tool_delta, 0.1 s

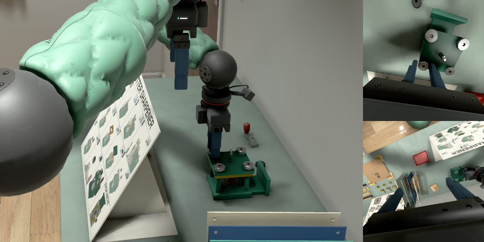R 4 401 960, 0 100 0, -7 0 100, 110. L 95 745 1280, 0 100 0, 16 0 -99, 31. Camera 845, 1 46 89, 100 -2 0

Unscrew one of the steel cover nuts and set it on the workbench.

R500500501 L499500501500500547487
